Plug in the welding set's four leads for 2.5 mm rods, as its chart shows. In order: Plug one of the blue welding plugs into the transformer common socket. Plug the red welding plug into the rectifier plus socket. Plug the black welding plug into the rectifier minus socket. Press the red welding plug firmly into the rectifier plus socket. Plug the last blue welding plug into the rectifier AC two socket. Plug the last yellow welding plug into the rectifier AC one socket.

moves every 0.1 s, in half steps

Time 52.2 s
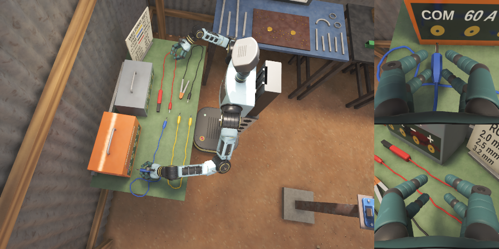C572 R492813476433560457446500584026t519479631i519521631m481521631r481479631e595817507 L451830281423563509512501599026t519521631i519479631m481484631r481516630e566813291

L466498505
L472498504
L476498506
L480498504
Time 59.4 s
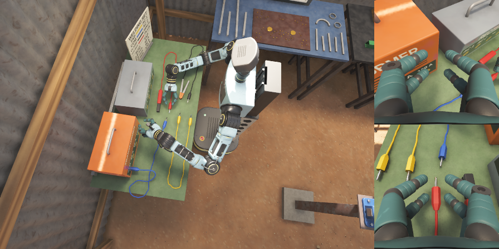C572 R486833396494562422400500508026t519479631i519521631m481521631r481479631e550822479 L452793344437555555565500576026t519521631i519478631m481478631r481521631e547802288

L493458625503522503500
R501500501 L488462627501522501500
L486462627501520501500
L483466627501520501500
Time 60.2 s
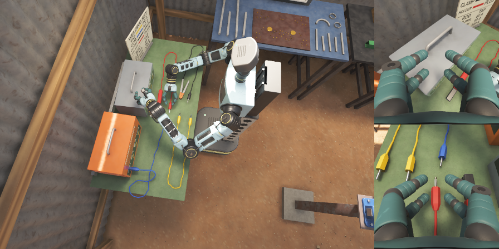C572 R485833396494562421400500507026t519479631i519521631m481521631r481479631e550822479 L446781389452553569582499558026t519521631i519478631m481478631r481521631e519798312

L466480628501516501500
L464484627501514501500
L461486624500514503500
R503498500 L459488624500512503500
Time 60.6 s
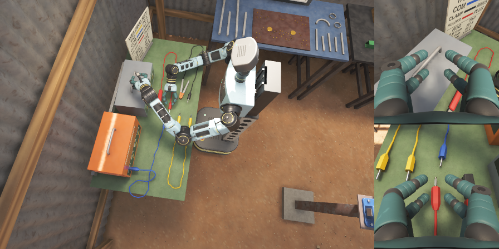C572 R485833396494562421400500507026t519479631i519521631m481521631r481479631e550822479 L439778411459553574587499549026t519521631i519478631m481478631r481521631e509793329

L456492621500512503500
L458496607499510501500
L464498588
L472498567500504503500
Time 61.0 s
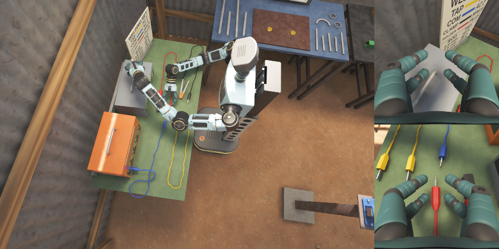C572 R485833396494561421400500507026t519479631i519521631m481521631r481479631e550822479 L431778431464554576590499543026t519521631i519478631m481478631r481521631e505783347

L483498546
L490498526
hold
L500500503500500500500
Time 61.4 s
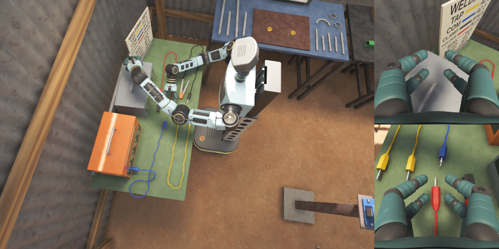C572 R486833396494561421400500507026t519479631i519521631m481521631r481479631e550822479 L429778437465553577591500542026t519521631i519478631m481478631r481521631e505779354

L501500499
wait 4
L503498497
L503496497
hold
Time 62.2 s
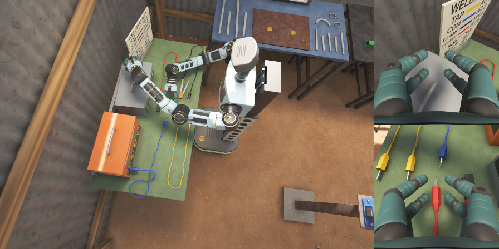C572 R486833396494561421400500507026t519479631i519521631m481521631r481479631e550822479 L428778437465553577591499542026t519521631i519478631m481478631r481521631e505779354

hold
hold
R504516501
R506534503501500501500
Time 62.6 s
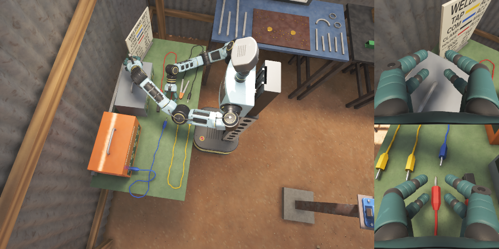C572 R486834396494561421400500507026t519479631i519521631m481521631r481479631e550822479 L428777437465553577591499542026t519521631i519478631m481478631r481521631e505779354

R506546503
R504548501
R503540500
R503530500
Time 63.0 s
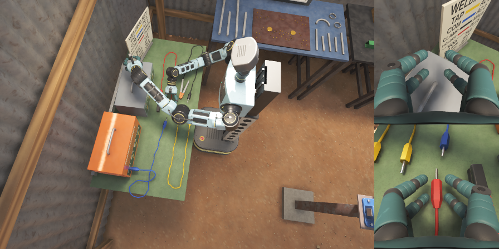C572 R486842396494562422400500507026t519479631i519521631m481521631r481479631e553824479 L428777437465553577591499542026t519521631i519478631m481478631r481521631e505779354

hold
R501508501
hold
Rr500499501
hold
R500506500
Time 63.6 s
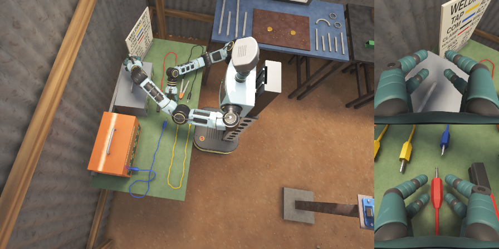C572 R486843396494561421400500507026t519479631i519521631m481521631r481479631e553824479 L429777437465553577591499542026t519521631i519478631m481478631r481521631e505778354

R500502500m500501500r500499501
R500496500r500498501
hold
hold
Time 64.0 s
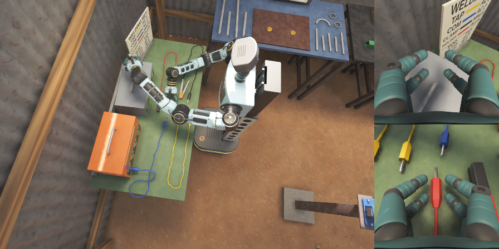C572 R486843396494562422400500507026t519479631i519521631m481522631r481478632e553824479 L428778437465553577591499542026t519521631i519478631m481478631r481521631e505779354

hold
Rr500500499
R503498500
Rm500492500r500507499
Rm500478492r500522493
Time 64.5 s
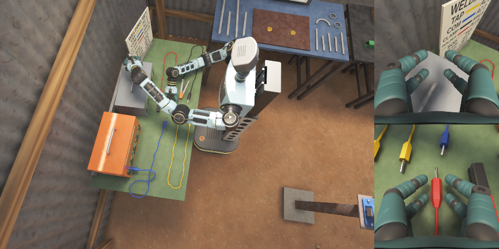C572 R486843396494562422400500507026t519479631i519521631m481521631r481479631e553824479 L428777437465553577591499542026t519521631i519478631m481478631r481521631e505779354

Rm500476490r500524490
Rm500477489r500523489
Rm500477489r500523489
Rr500523489
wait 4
R503482500500504500500 Lt500507500i500494500m500493500r500507500
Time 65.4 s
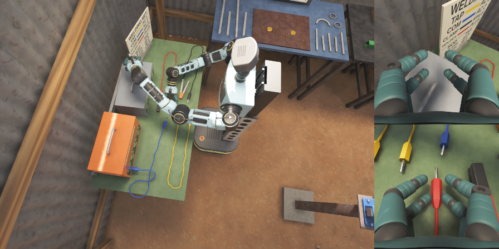C572 R486843396494562422400500507026t519479631i519521631m481515630r481484630e553824479 L428777437465553577591499542026t519521631i519478631m481478631r481521631e505779354

R501464501500508500500
R500442508500516500500
R501432517500526500500 Lm500498500
R500434527500534500500
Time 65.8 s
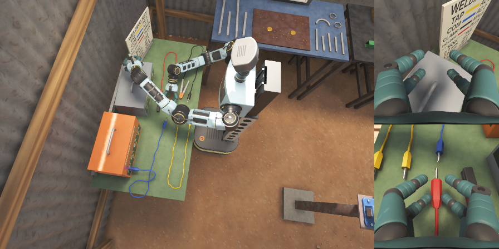C572 R486834398487562423401500516026t519479631i519521631m481515630r481484630e553824481 L428777437465553577591499542039t519528631i519473631m481472631r481528631e505779354

R499444534500538500500 Li500499500
R498458538500540500500
R498468541500542500500
R499478543501542499500
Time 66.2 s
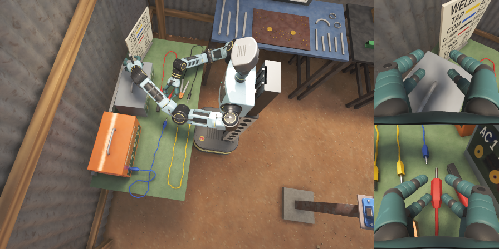C572 R485826404471562427407500537026t519479631i519521631m481515630r481484630e558824486 L428777437465553577591499542040t519528631i519472631m481472631r481528631e505779354

R499482543503542500500
R499488543501542501500
R500492545500542500500
R500494545500542500500
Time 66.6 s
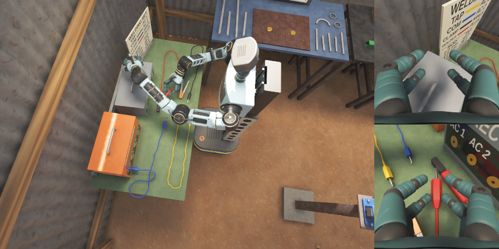C572 R484823413451563440422500563026t519479631i519521631m481515630r481484630e563826488 L428777437465553577591499542040t519528631i519472631m481472631r481528631e505779354

R500496545501542499500
R500498545501542499500
R501500547501542499500
R501502547501542501500
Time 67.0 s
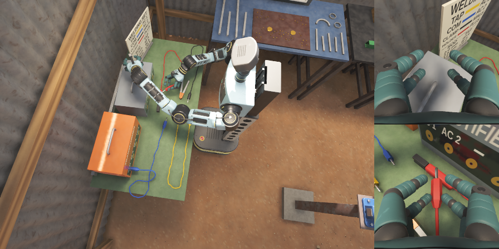C572 R483823422437563455442500581026t519479631i519521631m481515630r481484630e569827489 L428777437465553577591499542040t519528631i519472631m481472631r481528631e505779354

R501504547501544501500
R500504545501544501500
R500506545501542499500
R499508543501542499500
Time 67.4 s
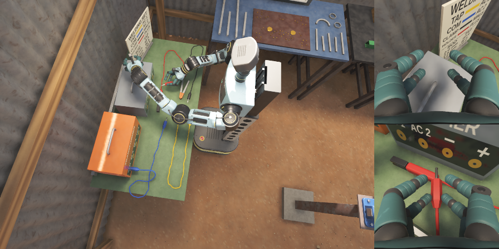C572 R483824431427563473465500594026t519479631i519521631m481515630r481484630e573830487 L428777437465553577591499542040t519528631i519472631m481472631r481528631e505779354

R498510541501542499500 L503502500
R496514537501542499500 L504518498
R493516534501542499500 L504536498
R492518527501538499500 L504552498500500503500
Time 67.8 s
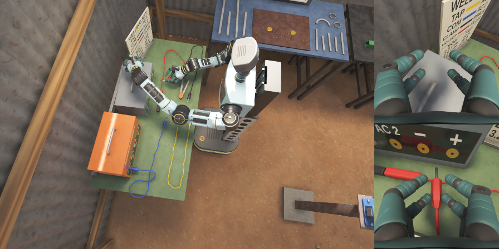C572 R482826439424564493491500600026t519479631i519521631m481515630r481484630e575832482 L429780437465553577591499542040t519528631i519472631m481472631r481528631e506781354

R491518519500532500500 L504554498
R491516510500524500500 L504546498
R493512505501516501500 L504534498
R497508500503510500500 L506520500
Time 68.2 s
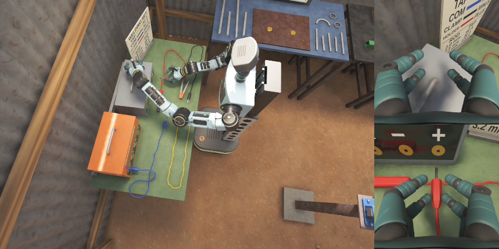C572 R480829442424564506507500600026t519479631i519521631m481515630r481484630e575833478 L429789437464553577591500542040t519528631i519472631m481472631r481528631e507786352

hold
L503500500
hold
hold
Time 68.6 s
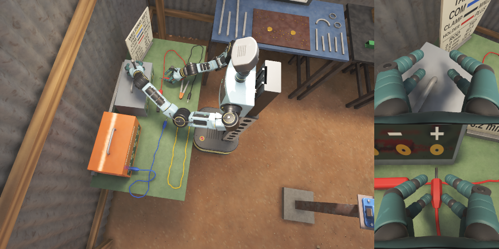C572 R480830442424564508510499600026t519479631i519521631m481515630r481484630e575833477 L429790437464553577591500542040t519528631i519472631m481472631r481528631e507787352

R483500504499498501500 L503506500
R465500506499498504500 L503516500
R454500507 L503528500
R456500504e469492499 L503534500
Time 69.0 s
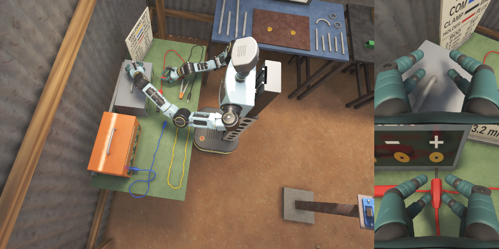C572 R473830443423563507509500600026t519479631i519521631m481515630r481484630e572833477 L429794438464553577591500542040t519528631i519472631m481472631r481528631e507788352

R462500503 L503532500
R470498503 L504524498
R476498503 L504514498
R480498501
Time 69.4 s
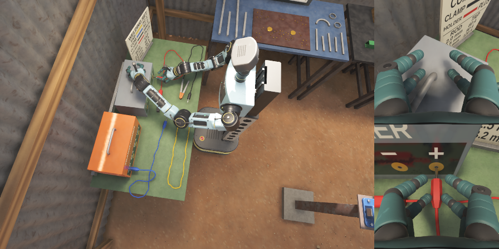C572 R468830444423563507509500600026t519479631i519521631m481515630r481484630e568832476 L429798438464553577591500542040t519528631i519472631m481472631r481528631e508791352

hold
hold
hold
hold
R492498500
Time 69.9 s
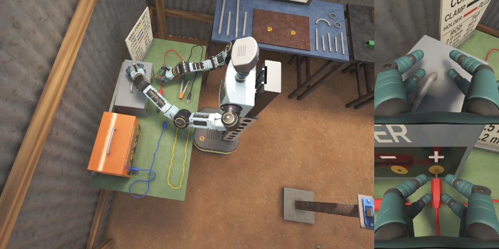C572 R466830444423563507509500600026t519479631i519521631m481515630r481484630e567831476 L429798438464553577591500542040t519528631i519472631m481472631r481528631e508791352

R480500501
R475500501
R475498501
R479502503
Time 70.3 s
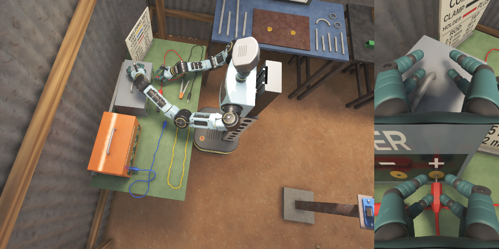C572 R463830444423563507509500600026t519479631i519521631m481512628r481488628e564831475 L430798437464553577591501542040t519528631i519472631m481472631r481528631e508791352

hold
R487504502
hold
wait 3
L496502499
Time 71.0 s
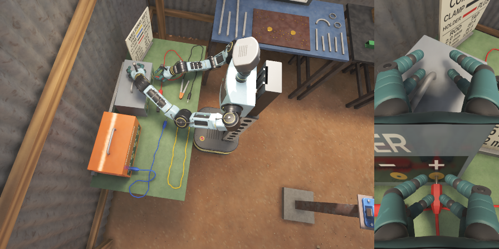C572 R463830444423564507509500600026t519479631i519521631m481512628r481488628e563830475 L430798437464553577591501542040t519528631i519472631m481472631r481528631e508791352

L494504500
hold
hold
hold
R494504500
